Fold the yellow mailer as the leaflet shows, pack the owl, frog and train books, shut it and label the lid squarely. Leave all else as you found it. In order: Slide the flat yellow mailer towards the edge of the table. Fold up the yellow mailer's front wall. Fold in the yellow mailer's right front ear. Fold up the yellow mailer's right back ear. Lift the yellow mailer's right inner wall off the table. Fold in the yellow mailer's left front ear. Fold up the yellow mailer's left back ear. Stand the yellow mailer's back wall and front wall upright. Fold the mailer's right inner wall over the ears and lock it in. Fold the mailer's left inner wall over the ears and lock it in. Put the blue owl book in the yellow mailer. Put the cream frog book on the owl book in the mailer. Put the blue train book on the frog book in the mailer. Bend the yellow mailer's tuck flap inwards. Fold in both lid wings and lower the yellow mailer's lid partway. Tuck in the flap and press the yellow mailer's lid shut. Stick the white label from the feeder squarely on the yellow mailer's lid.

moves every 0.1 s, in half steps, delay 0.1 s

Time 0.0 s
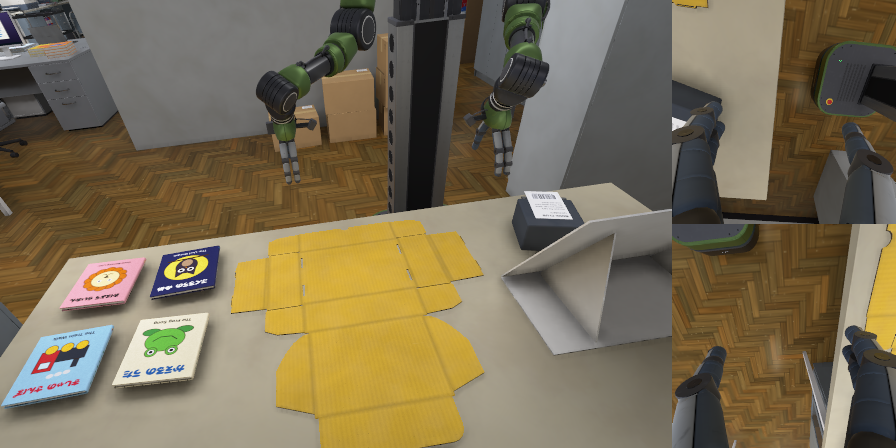C536 R457616476500600500515500401126t500425646i512574647m488574647e507543529 L589614465500600500485500599126t500575645i512426647m488426647e619534526

R501498502 L502498504
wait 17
R508498499498500501500t500501500i500499500m500499500 L504498498498498501500
R539498479493498505500t500509500i500491500m500491500 L510494483493486499500
R572498455487496510500t500512500i500488500m500488500 L517490464486474497500
R600496444482496514500t500511500i500489500m500489500 L525486452483464496500
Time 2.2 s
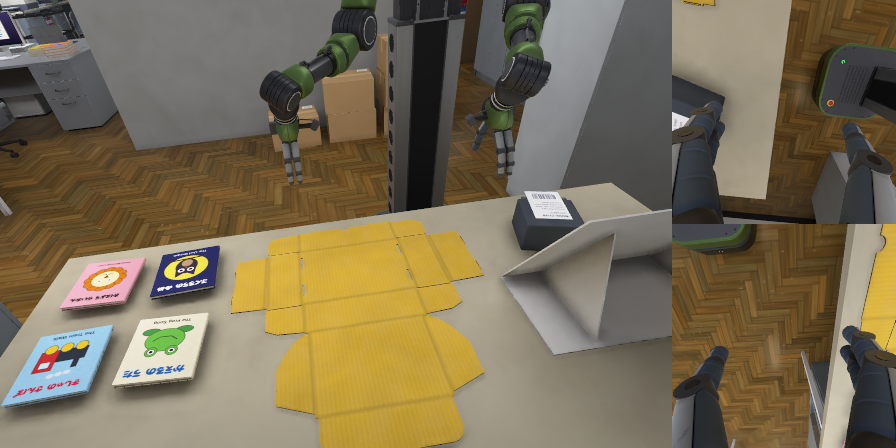C536 R462616472498600497516497401116t500433646i512566647m488566647e510544530 L591614462501600496478504597126t500575645i512426647m488426647e620534526

R611494443480496513500t500510499i500490499m500490499 L528484449482462499500
R614494451479496511500t500511500i500489500m500489500 L529482450484460498500
R614492457478496510500t500511500i500489500m500489500 L528480453484460498500
R616490465477496508500t500512500i500488500m500488500 L527480456485460500500
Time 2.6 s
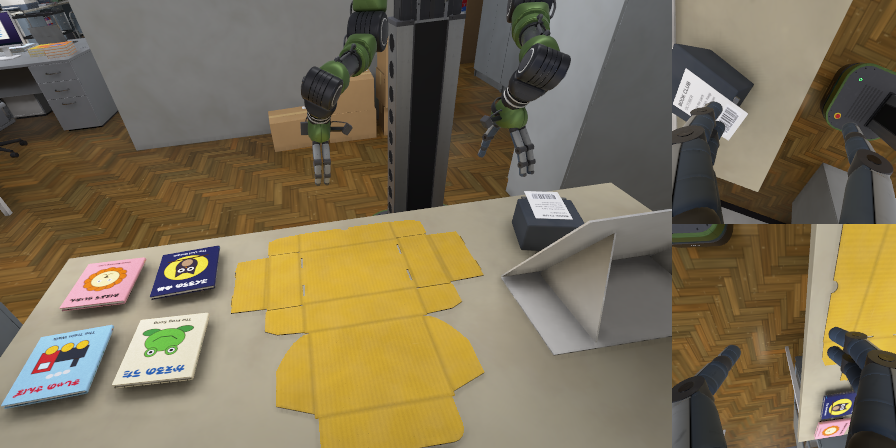C536 R482615462489598484519486403090t500445646i512553647m488553647e519546535 L596611452505599487455514588126t500575645i512426647m488426647e623534526

R619488472479496507500t500511498i500489497m500489497 L528478455485460500500
R621484482480496504500t500511493i500489492m500489492 L529478457486460502500
R622482490479496502500t500512487i500488486m500488486 L532476458486458502500
R624480499478498501500t500511489i500491491m500491491 L533476460486458504500
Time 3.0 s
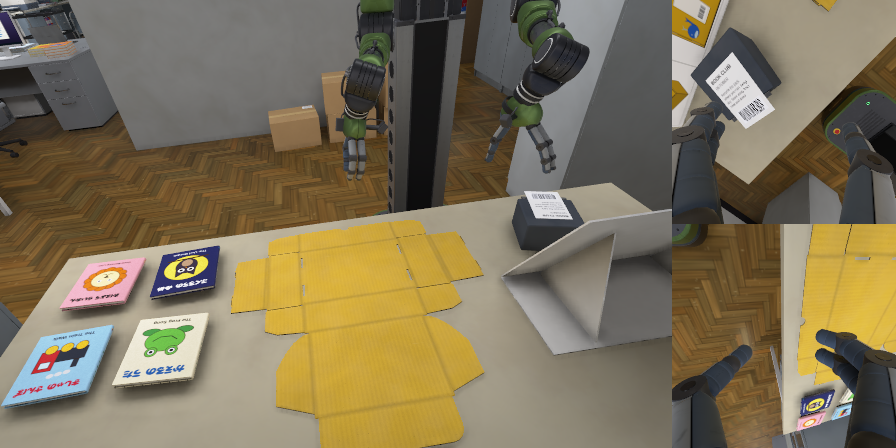C536 R501613457486595473522476405065t500458642i512540642m488540642e524548540 L600608444508598481436520575126t500575645i512426647m488426647e625534525

R622478506478498499500t500508498i500495499m500495499 L532474462487458506500
R620476515479498496500t500502496i500498496m500498496 L532472464487460506500
R617476523481498495500t500503498i500497498m500497498 L532472464489460505500
R614474531482498493500t500513494i500490496m500490496 L533472466490460507500
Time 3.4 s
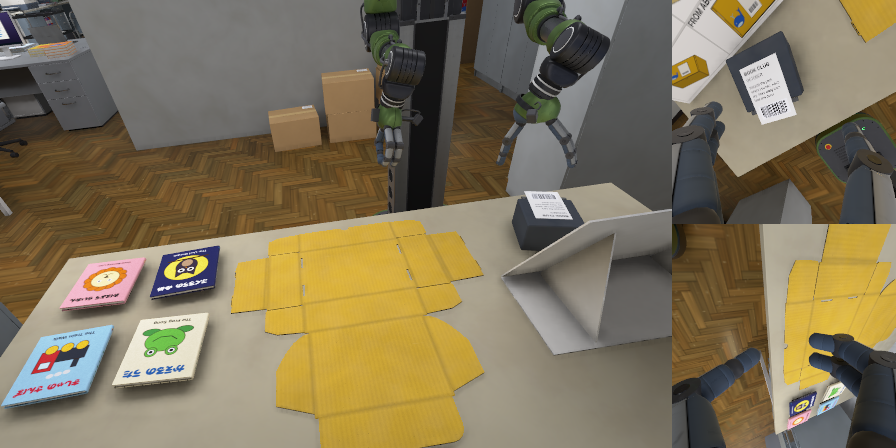C536 R526609459487590459523463410048t500467633i512532634m488532634e528549552 L607603436511596476417523551126t500575645i512426647m488426647e628535526

R613472538483498492500t500500499i500501500m500501500 L531470467491460508500
R610470548483498490500t500506497i500495498m500495498 L532470469491458508500
R606468554484498489500t500494499i500503498m500503498 L532468469490458511500
R600466564486498489500t500496498 L533468470490460511500
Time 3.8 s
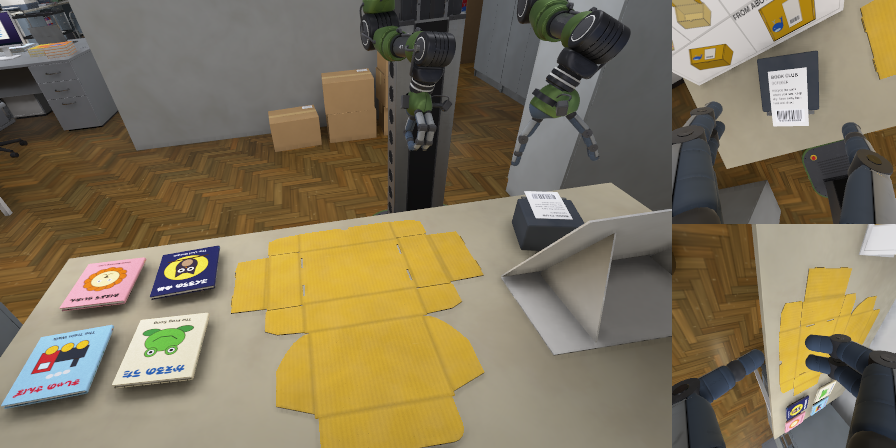C536 R546603466491586450521452415038t500473630i512528632m488528632e526550561 L612597430513596473406520526126t500575645i512426647m488426647e631535526

R596464570488498488500 L534468472490460513500
R588464577490498487500i500502499m500502499 L532466473493460514500
R582464582491498484500 L533466475493460514500
R574462590493498483500 L531464476491462515500
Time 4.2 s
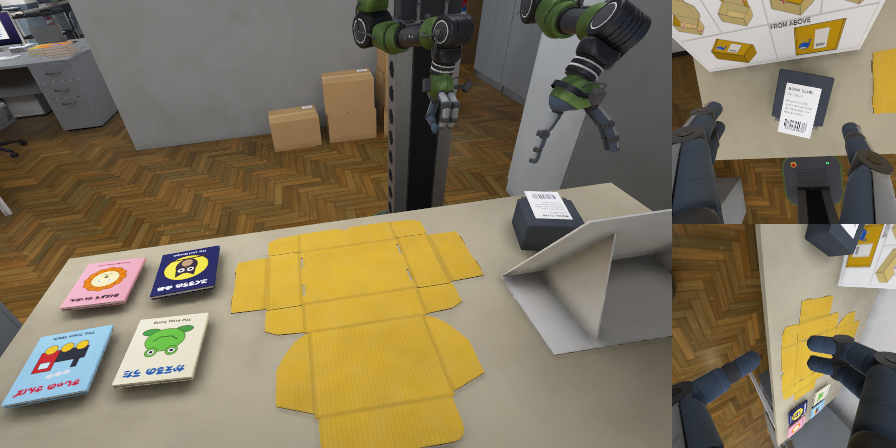C536 R561598477497583444519446418046t500468629i512531631m488531631e522549567 L618592425512595472401513504126t500575645i512426647m488426647e633536526

R567460595495498485500 L528466479491464515500
R559458601497498484500 L520476485494476511500
R550460596500498485500 L508488494498488505500
R531472567502498488500
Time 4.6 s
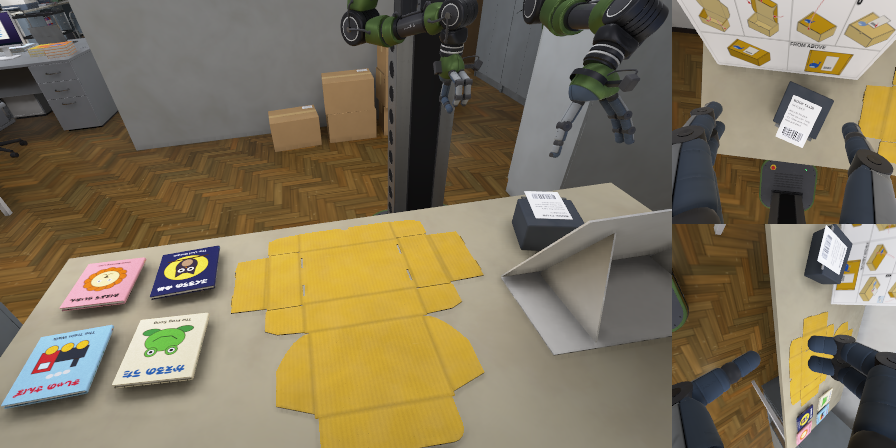C536 R574589496506581441513441420046t500468629i512531630m488531630e511547574 L622587421509595470401505484126t500575645i512426647m488426647e635536527

R514486533
hold
hold
hold
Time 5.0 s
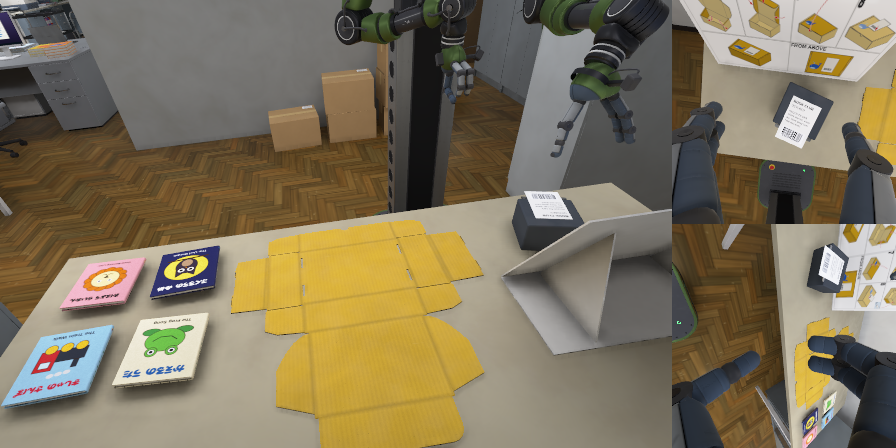C536 R576588500508581442512442420046t500468629i512531630m488531630e509547574 L622587421510595470401505484126t500575645i512426647m488426647e635536527

hold
hold
L500498504
R500498504 L501498506
hold
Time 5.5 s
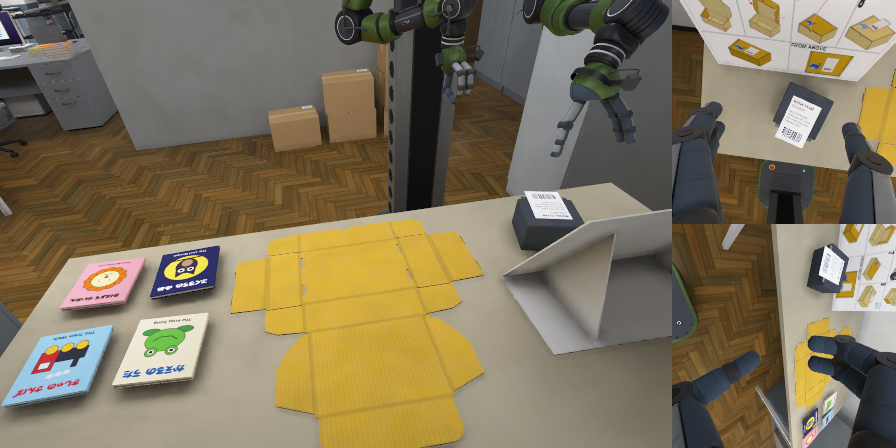C536 R576588500508581442512442420046t500468629i512531630m488531630e509547574 L622587421510595470401505484126t500575645i512426647m488426647e635536527

hold
L501498502
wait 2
B500498500
B501492500
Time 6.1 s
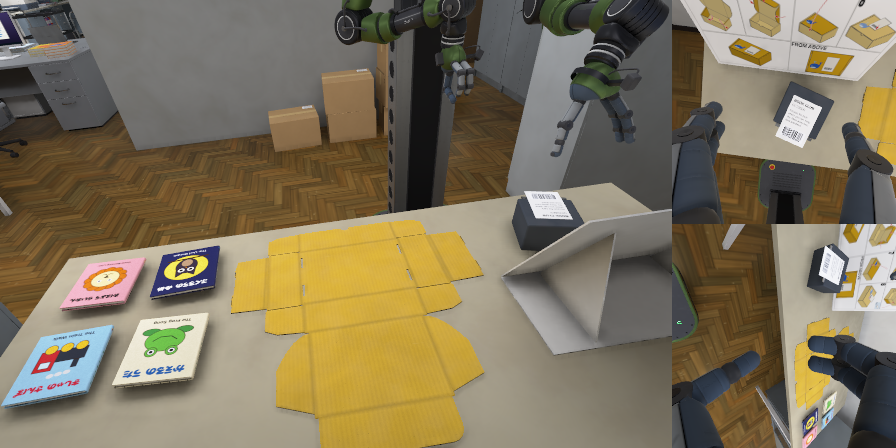C536 R576588501508581442512442420046t500468629i512531630m488531630e509547574 L622587421510595470401505484126t500575645i512426647m488426647e635536527

B502483499
B503474498
R491500500499500498500 B505466498
B506458498
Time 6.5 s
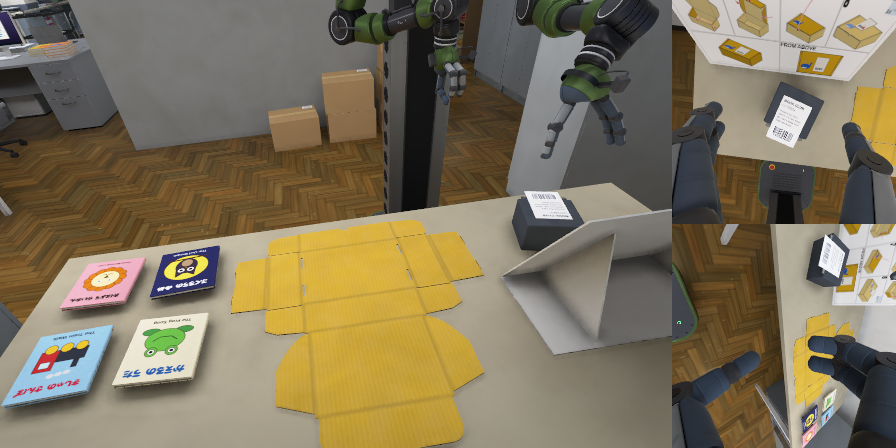C536 R566588498508581442512441420046t500468629i512531630m488531630e499547572 L612587418509595470401505484126t500575645i512426647m488426647e625536524

B506452498
B506446497
B507442497
B508439497
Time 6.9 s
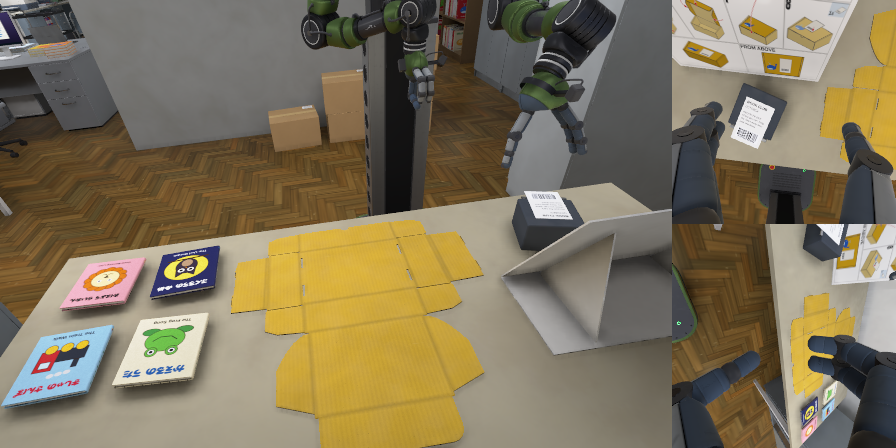C536 R543588492508581442511441420046t500468629i512531630m488531630e476547566 L588587412509595470401505485126t500575645i512426647m488426647e602536517

B508436497
B508435497
B508435497
B508437497
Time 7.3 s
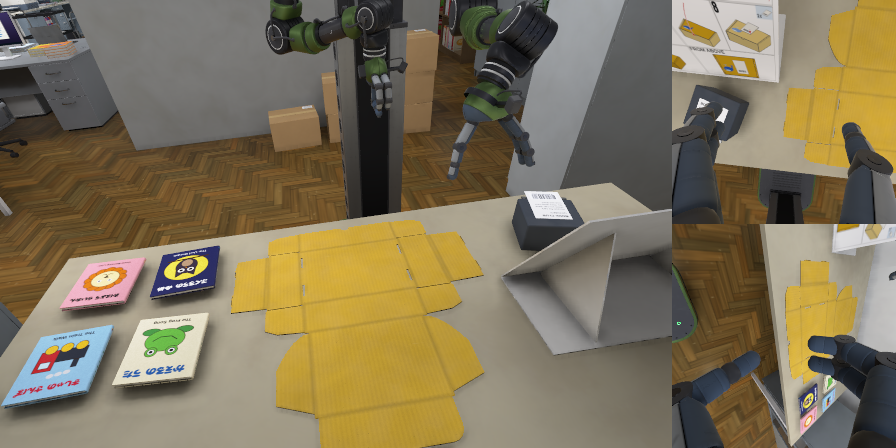C536 R514588484507581442510441420046t500468629i512531630m488531630e448547559 L558587404509595470401505486126t500575645i512426647m488426647e574536510

B508439497
B507443497
L504498503 B506448497
B506455497
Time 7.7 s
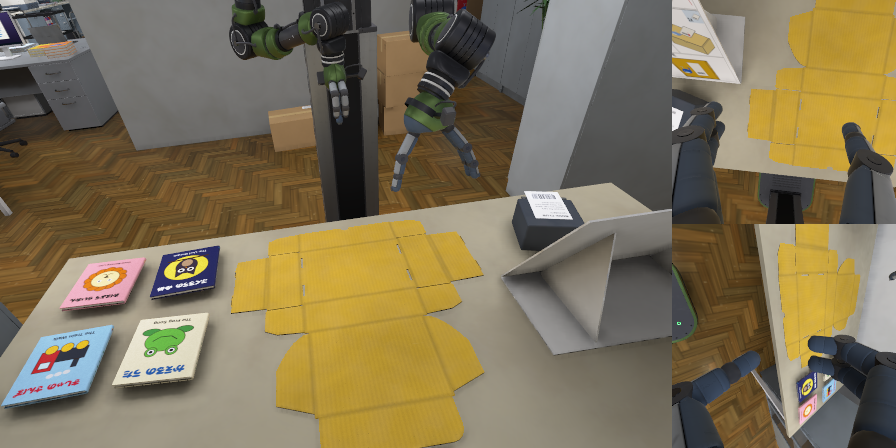C536 R488588478507581442510441420046t500468629i512531630m488531630e424547554 L532587397509595470401505487126t500575645i512426647m488426647e549536503

B505462498
B504469499
B503477499
B502486499
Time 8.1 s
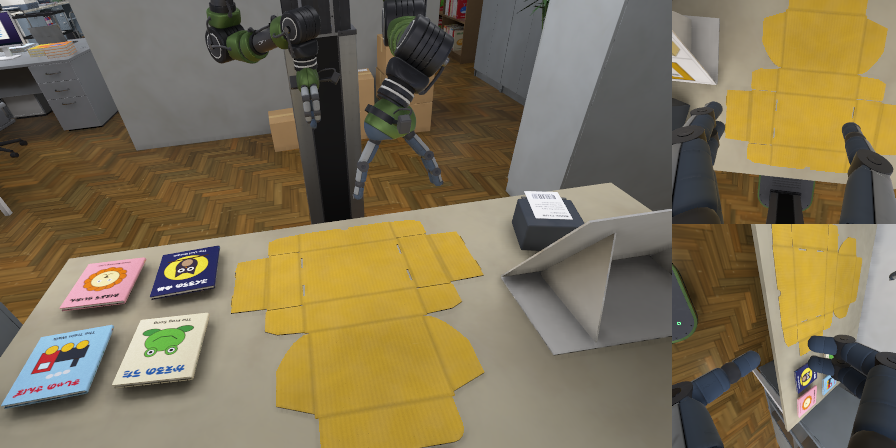C536 R475588475507581442509441420046t500468629i512531630m488531630e412547551 L518587394509595470401505487126t500575645i512426647m488426647e537536500

B501494499
hold
hold
hold
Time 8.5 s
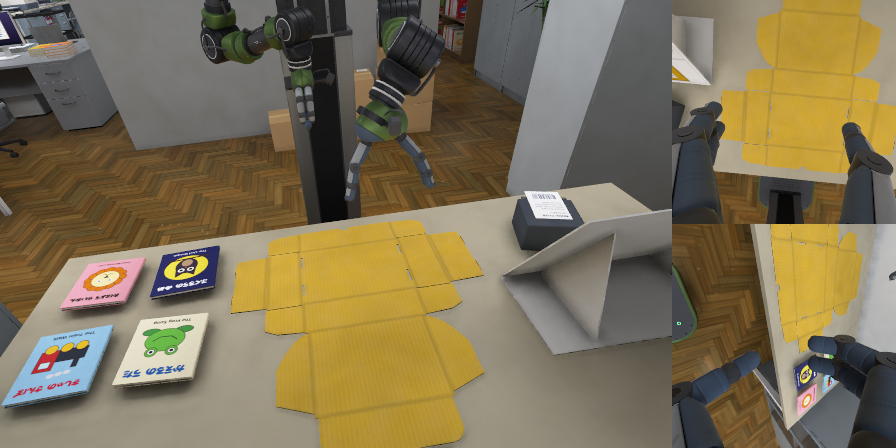C536 R473588474507581442509441420046t500468629i512531630m488531630e408547550 L516587393509595470401505487126t500575645i512426647m488426647e533536499

hold
hold
hold
R499506503e502508499 L499506503e499506498
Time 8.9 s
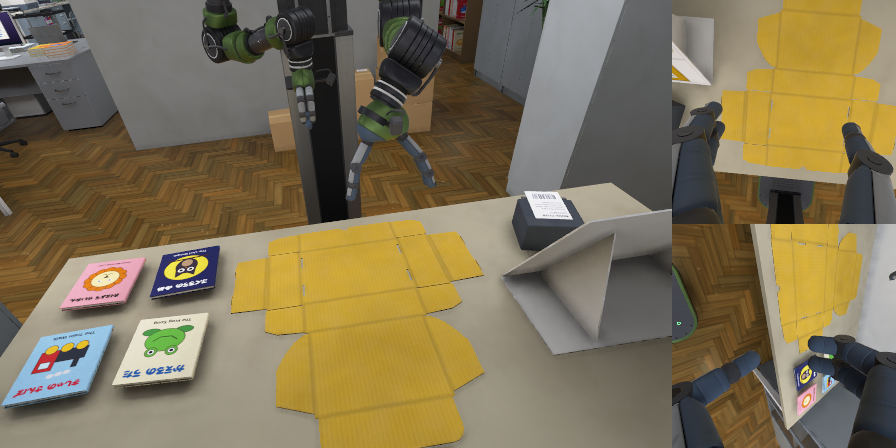C536 R473588474506581442509441420046t500468629i512531630m488531630e408547550 L516587393509595470401505487126t500575645i512426647m488426647e533536498

R501520502e502522499 L502520504e499520498
R502538504e502538499 L502538504e499536498
R501552502e500548500 L501552502e499546498
R501560502e500550500 L501560502e499550498
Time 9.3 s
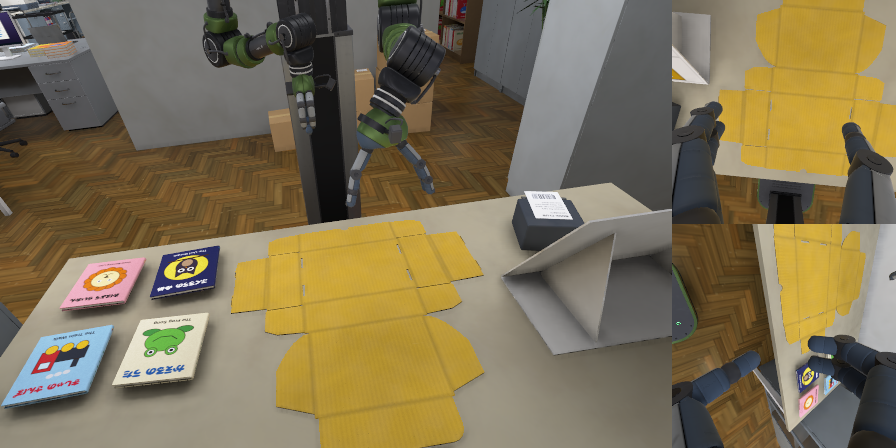C536 R473594474506581442509441420046t500468629i512531630m488531630e408552550 L516593393509595470401505487126t500575645i512426647m488426647e533542499

R500556500e500550500 L500556500e499548498
R501550502e502550499 L501548502e499548498
R499548503e502550499 L499546503e499548498
R499548503e502550499 L499546503e499550498
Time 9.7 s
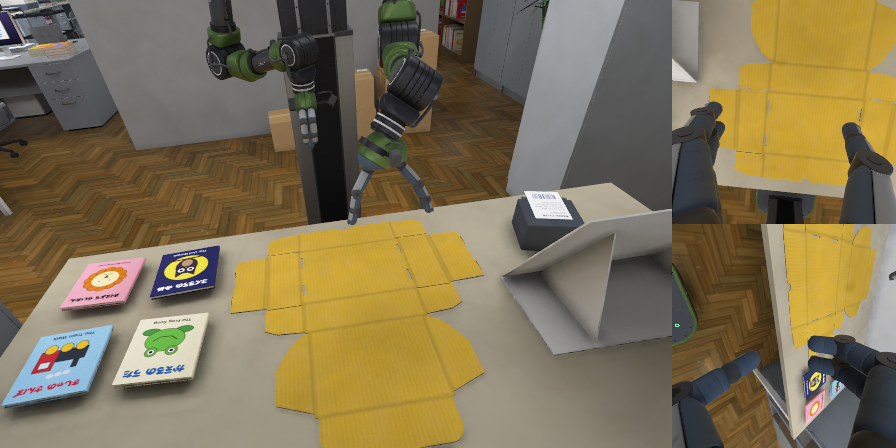C536 R473603474506581442509441420046t500468629i512531630m488531630e408559551 L516602393509595470401505487126t500575645i512426647m488426647e533549498

R501550502e502550499 L499550503e499550498
R501548502e502550499 L501548502e501548497
R501546502e502550499 L501546502e501548497
R501540502e502550499 L501538502e501548497
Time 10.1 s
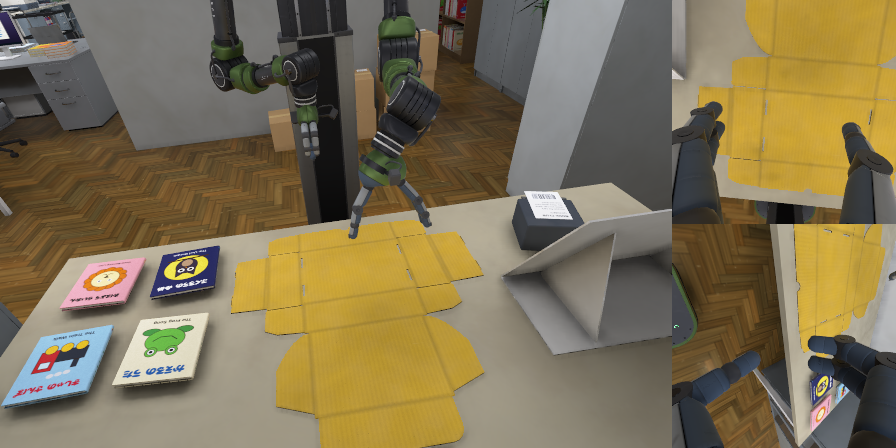C536 R473613474507581442509441420046t500468629i512531630m488531630e408570551 L516612393509595470401505487126t500575645i512426647m488426647e533560498

R501528502e504544498 L501526502e499542498
hold
hold
hold
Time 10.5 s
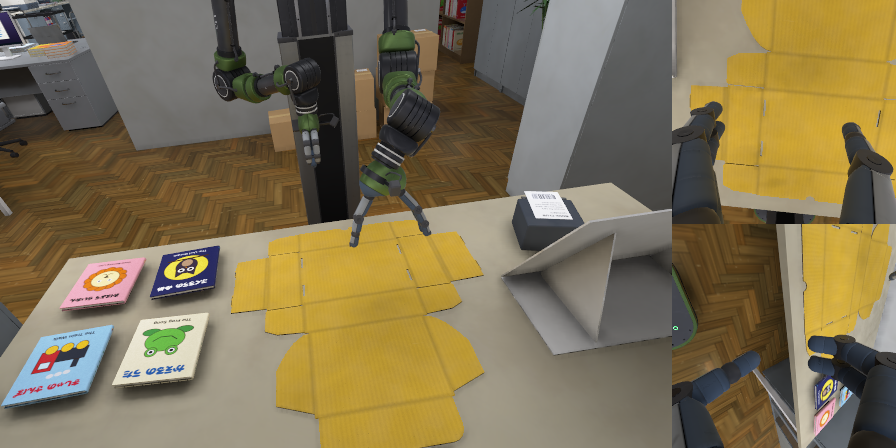C536 R473616474507581442509441420046t500468629i512531630m488531630e408576550 L516616393509595470401505487126t500575645i512426647m488426647e533565498

R499500503
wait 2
E506502
E527508
E558518
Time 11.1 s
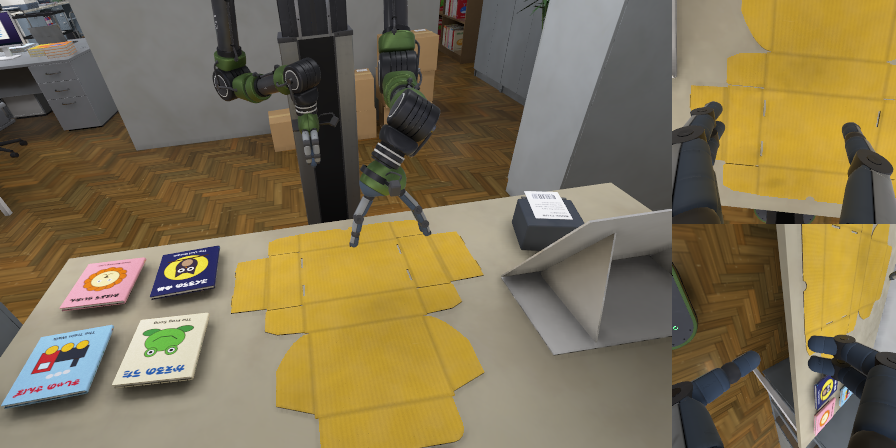C536 R473616474507581442509441420046t500468629i512531630m488531630e408576550 L516616393509595470401505487126t500575645i512426647m488426647e533565498

E588527
E603531
E597529
E570521
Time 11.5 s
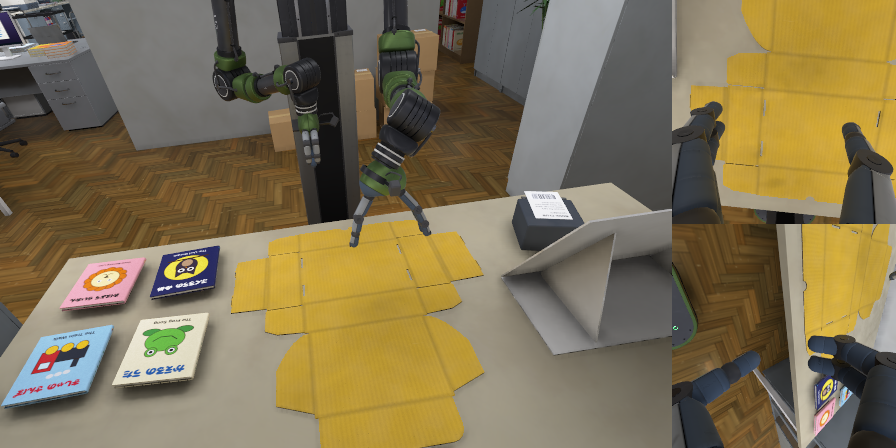C536 R473616474507581442509441420046t500468629i512531630m488531630e408576550 L516616393509595470401505487126t500575645i512426647m488426647e533565498

hold
hold
hold
hold
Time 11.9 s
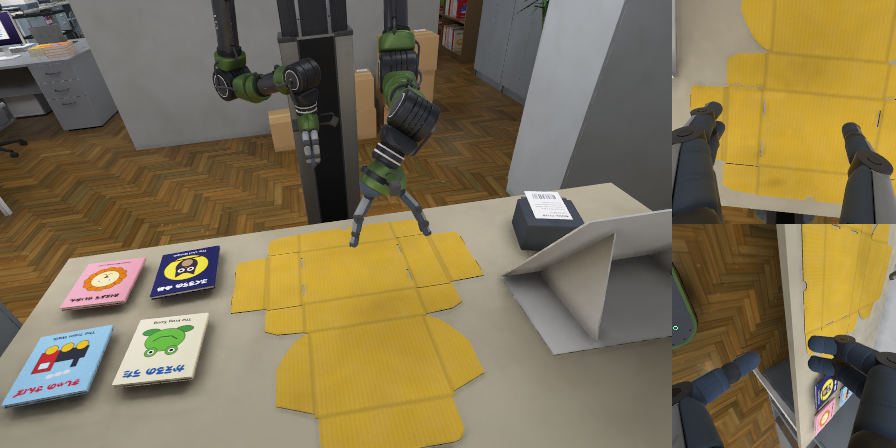C536 R473616474507581442509441420046t500468629i512531630m488531630e408576550 L516616393509595470401505487126t500575645i512426647m488426647e533565498

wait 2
L500504502
L500536500498500500500
L498572500494498499500
L498596500494498499500
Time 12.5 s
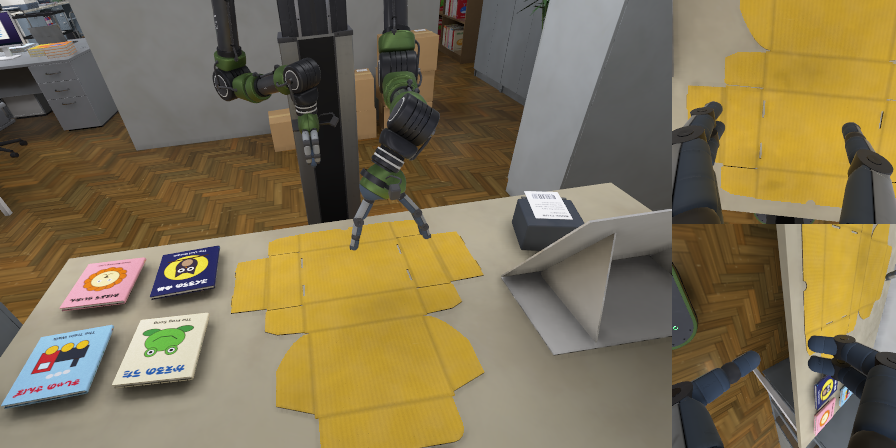C536 R473616474507581442509441420046t500468629i512531630m488531630e408576550 L516622393509595469401505487126t500575645i512426647m488426647e533565499

L500600498492498499500
L500588498
L500572500496500500500
L500554502
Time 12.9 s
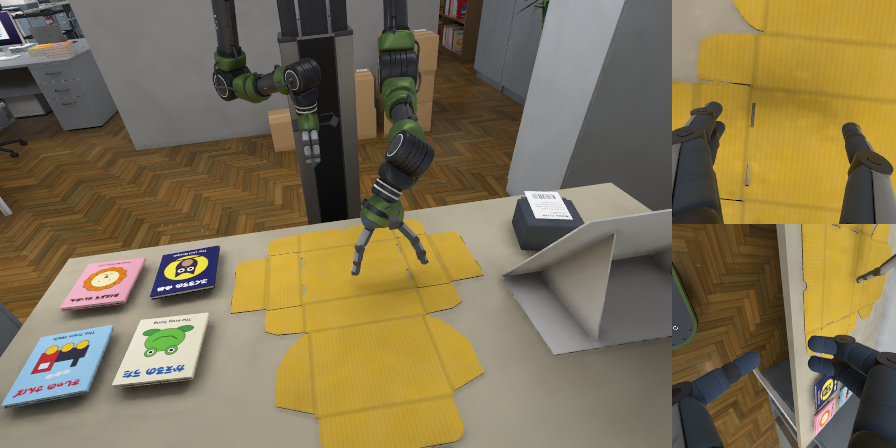C536 R473616474506581442509441420046t500468629i512531630m488531630e408576550 L516637392510594466401505486126t500575645i512426647m488426647e533565498

L500538502498500500500
L500520502
hold
L500514504
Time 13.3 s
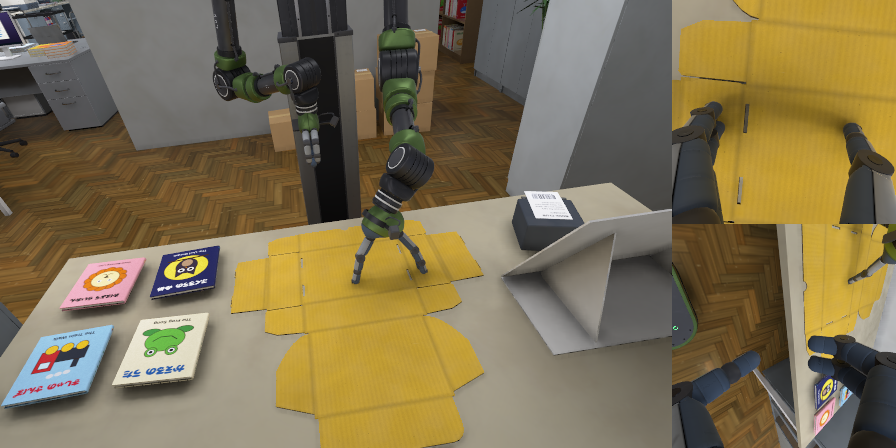C536 R473616475506581441509441420046t500468629i512531630m488531630e408576550 L516642392508593464401503486126t500576645i512426647m488426646e533564496

Lt500498501
hold
L501514510
L500518534508500497500t500498501
L499524562516500498500m500501501
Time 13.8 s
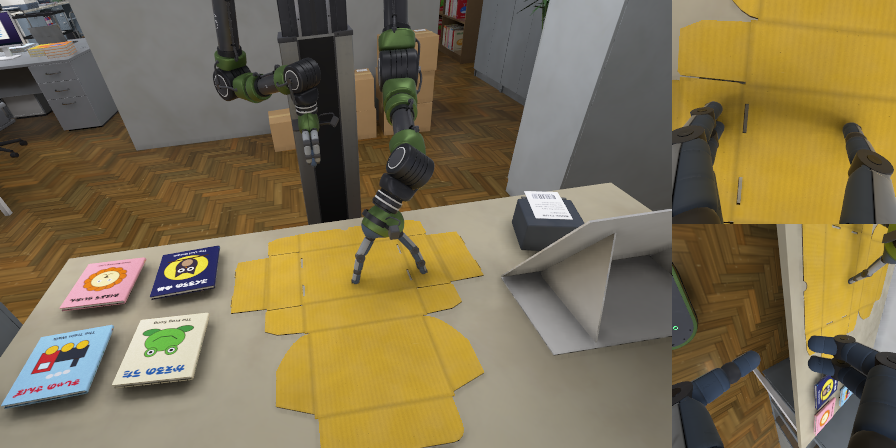C536 R473616474506581442509441420046t500468629i512531630m488531630e409576550 L516642392508593464401503486126t500576645i512426647m488425646e533564496

L498524588520502498500m500502501
L497522600522502500500t500495502
L499520600524502501500t500493503m500506502
R502504502 L499520597524502501500t500492503
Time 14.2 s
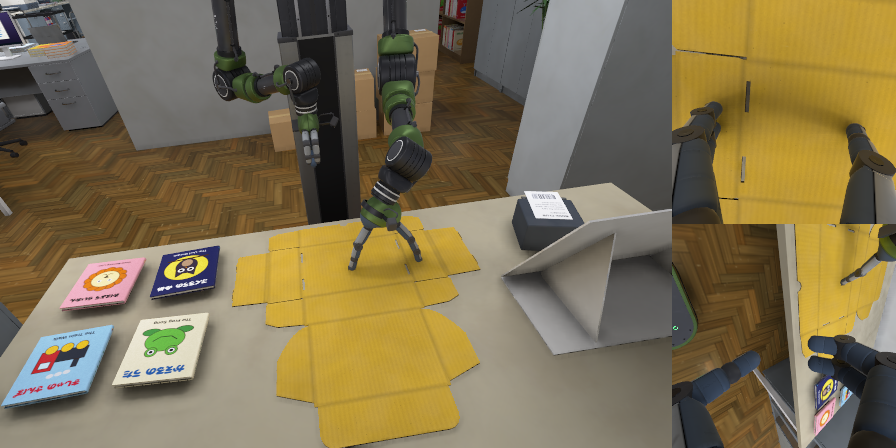C536 R473616474507581442509441420046t500468629i512531630m488531630e408576550 L515642407506597475401502486126t500579644i512426647m488422645e533570507

R504528504 L500520593524502499500m500508503
R507554507 L500520593524502499500t500491504m500509503
R509572511 L500518593524502501500t500490504m500509504
R509576511 L499518595524502501500t500489505m500510504
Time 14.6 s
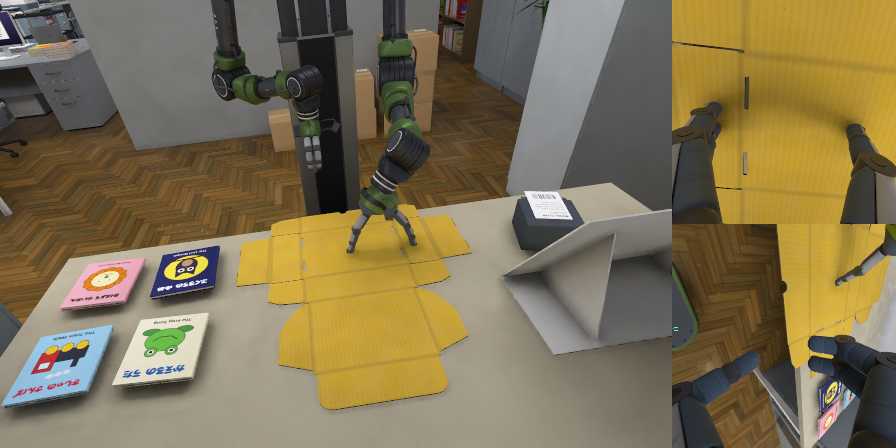C536 R474624475506581442509441420046t500468629i512531630m488531630e407575550 L514643421503599487401502487126t500579644i512426647m488423645e534573516

R509576511500498500500 L499518595524502501500
R507574509 L500518589522502499500t500489505m500511504
R506570503 L501518564518502498500
R502562498 Lt500488504m500511504
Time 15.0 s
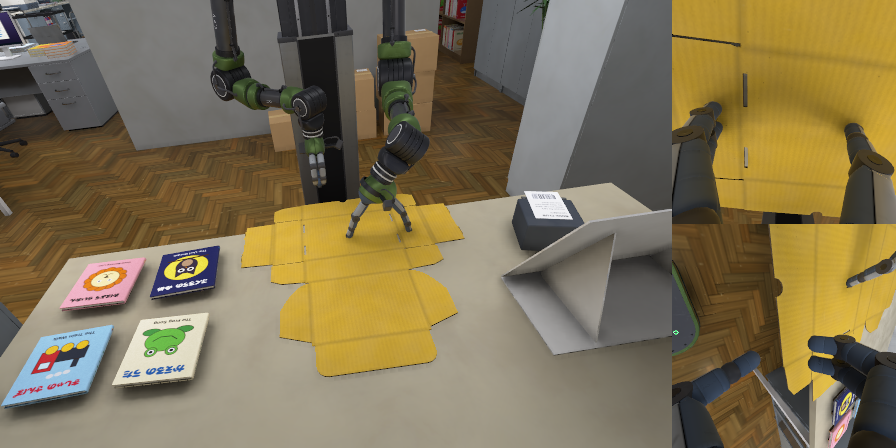C536 R475638477507581442510441420046t500468629i512531630m488531630e407576550 L514643434501600497401501487126t500578645i512425646m488425646e534576523

R500540498 L502518518t500488505
R500518500 Lt500488505
Lt500487505i500502501m500511504
hold
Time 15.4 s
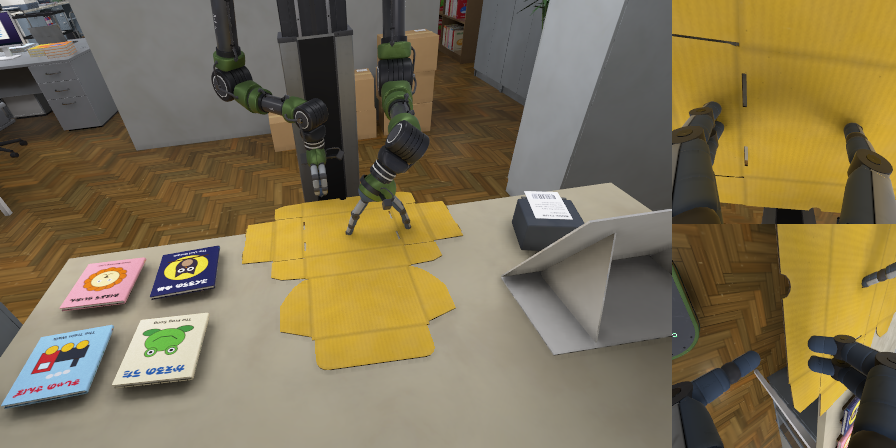C536 R475643476507581442510441420046t500468629i512531630m488531630e408576549 L514642434501600499401501488126t500577645i512425646m488425646e534575523

hold
Lt500486505
R500500500 Lm500511504
R502500498 Li500503501
hold
Lt500486504
hold
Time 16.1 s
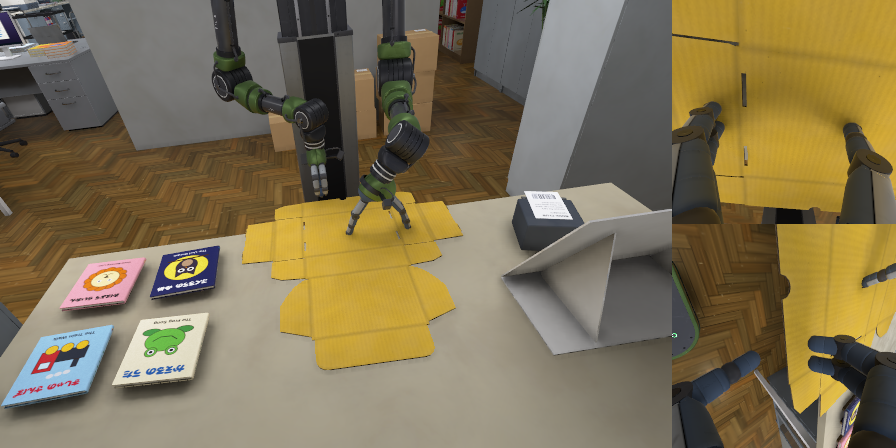C536 R475643476507581442510441420046t500468629i512531630m488531630e408576549 L514642434501600499401501488126t500576645i512425646m488425646e534575523

Lt500485505i500503502
Li500504502
R500500498 Lm500512504
R504510478500502500500 L504516515
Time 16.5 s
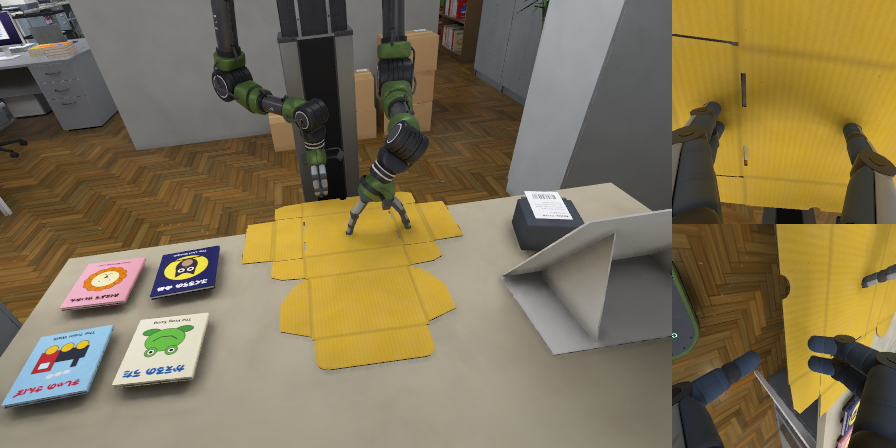C536 R475643476507581442510441420046t500468629i512531630m488531630e408576549 L514642434501600499401501488126t500576645i512425646m488426646e534575523

R509520459500504500500 Lt500484505
R510520449 Lt500484506
R507512453 L505516513i500505502
R505502460 Li500505501
